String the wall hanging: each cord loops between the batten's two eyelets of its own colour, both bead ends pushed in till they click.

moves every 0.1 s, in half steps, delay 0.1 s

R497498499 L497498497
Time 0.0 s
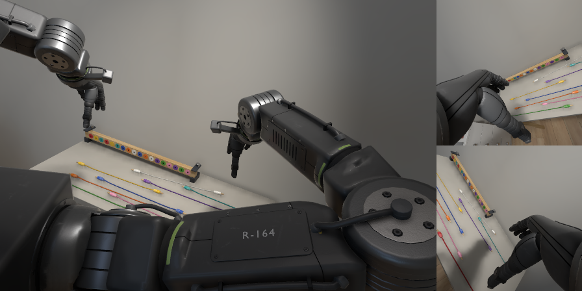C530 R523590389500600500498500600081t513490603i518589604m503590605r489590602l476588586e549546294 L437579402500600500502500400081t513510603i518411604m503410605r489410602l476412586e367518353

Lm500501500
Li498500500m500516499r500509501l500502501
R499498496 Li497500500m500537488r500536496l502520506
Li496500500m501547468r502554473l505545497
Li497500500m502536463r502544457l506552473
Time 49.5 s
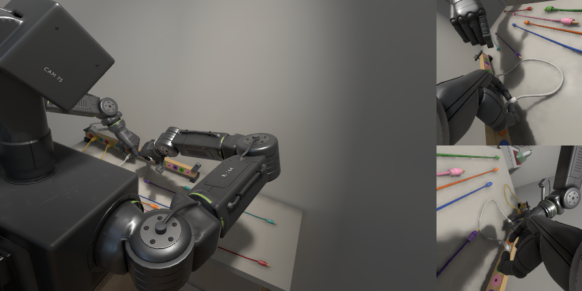C530 R466643453515587547407496537010t514523591i514556591m506536562r492534556l482533550e535580380 L439655473504599510406500535002t515472591i515453592m506463554r492464548l482465544e368589428

R501498497
hold
L501496497
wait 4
L499498496502500499500
L496500489508500497500
L493502479513500495500
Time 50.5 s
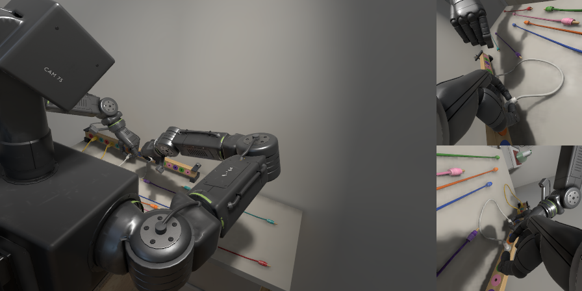C530 R466643453515587547407496537010t514523591i514556591m506536562r492534556l482533550e535580380 L440655473504599510406500535002t515472591i515453592m506463555r492465549l482465545e368589428

L489508470523500492500
L487512462530498489500
L487518462532498489500
L490522465528500488500t500497499i501503498
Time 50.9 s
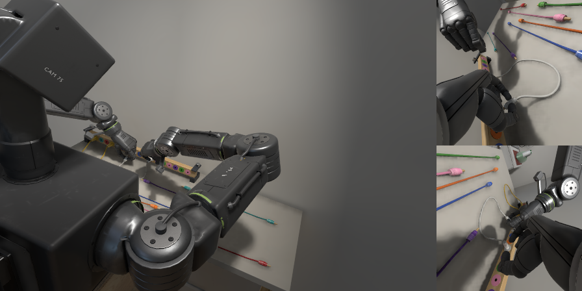C530 R466643453515587547407496537010t514523591i514556591m506536562r492534556l482533550e535580380 L438656469507597522406499534002t515472591i515453592m506463555r492465549l482465545e360589425

L493528475520500491500t500499500i500501500
L497528484t500501500i500499500
L499520492506500498500t500502500
Lt500503500i500498500
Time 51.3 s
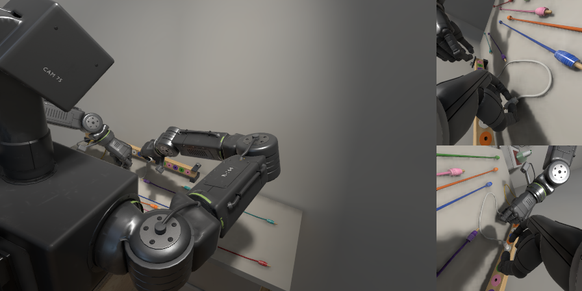C530 R466643453515587547407496537010t514523591i514556591m506536562r492534556l482533550e535580380 L437660465513593535406500534002t515473591i515453592m506463555r492465549l482465545e354590421

Lt500503500i499497500
L501496497t500505500i499492500m500500501r500500501l500500501
L503476501498500501500t500503500m500501504r500501502e506486504
L504454505t500501500i500496500m500500505r500502503l501502503e503476503
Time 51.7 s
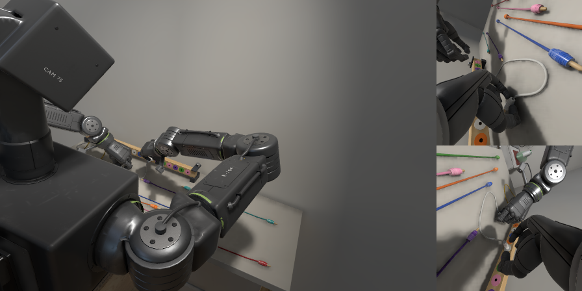C530 R466643453515587547407496537010t514523591i514556591m506536562r492534556l482533550e535580380 L437662465513593535406500534008t515476591i515449592m506463555r492465550l482465545e354591421

L506442511494500502500i500499500m500500505r500502503
L507444514491500503500
L507460513t500499500r500500502l500500501
Lm500500501l500500502
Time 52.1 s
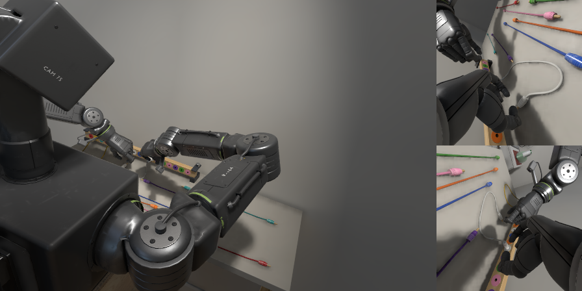C530 R466643453515587547407496537010t514523591i514556591m506536562r492534556l482533550e535580380 L437654467512594533406500534011t515477591i515444592m506463561r492467553l482467548e354587422

hold
Lr500499501
hold
hold
L499518490501502502500
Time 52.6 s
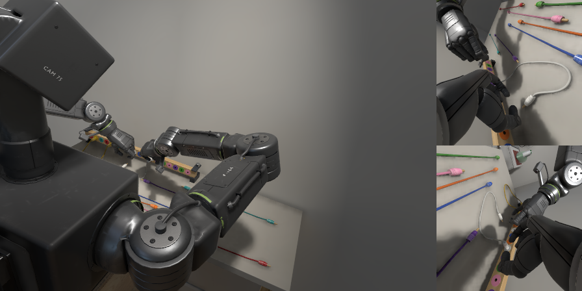C530 R466643453515587547407496537010t514523591i514556591m506536562r492534556l482533550e535580380 L437652468511595531406500534010t515477591i515444592m506463562r492466555l482467550e355586422

L496536482501504502500
L495550480
L497550484t500498500i500503500
L499542490500502500500t500495500i501505500
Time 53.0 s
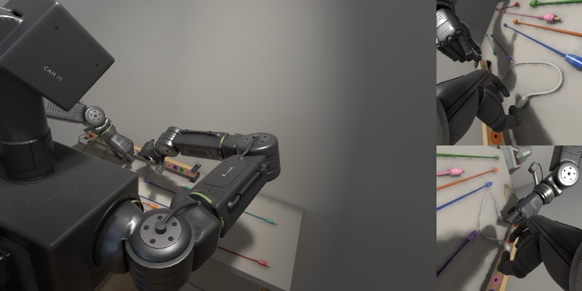C530 R466643453515587547407496537010t514523591i514556591m506536562r492534556l482533550e535580380 L437657466511595531406500535010t515477591i515444592m506463562r492466555l482467550e355588422

L500532494
Li501505500
Li500505500
L499506498t500499500
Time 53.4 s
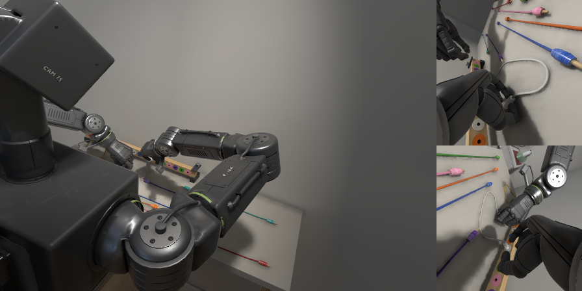C530 R466643453515587547407496537010t514523591i514556591m506536562r492534556l482533550e535580380 L437662465512595530407500536003t515472591i515449591m506463562r492466555l482467550e356591422

Lt500501499i500501500
Lt501498498i501502498m500500499r500500499l500500499
Lt501495497i501505497m500500497r500500497l500500498
Ll501500498
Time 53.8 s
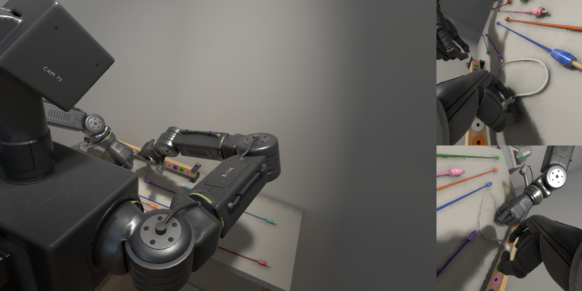C530 R466643453515587547407496537010t514523591i514556591m506536562r492534556l482533550e535580380 L437662465512595530407500536003t514473590i516451590m506463562r492466555l482467550e356591422

L499500498t501494498i501506499m500500497l501500498
L499484498m500500497r500500498l501500498e503488503
L499466498i501506498r500500498e495478498
L499444498m500500497r500500498l500500498e490472497
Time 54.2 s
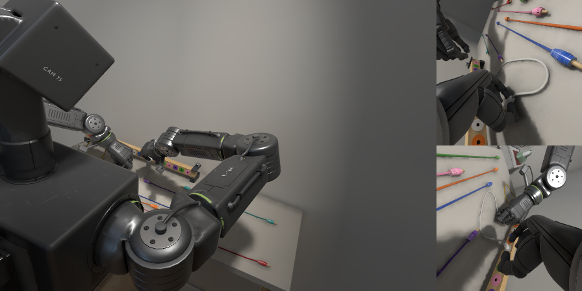C530 R466643453515587547407496537010t514523591i514556591m506536562r492534556l482533550e535580380 L437662465512595530407500536001t515471589i516452591m506463558r492466552l483467547e356591422

L501432497t500497499i500504498r500500498l500500498e492468494
L501446497t500498500i500503499m500500498r500499498
Ll500499499
hold
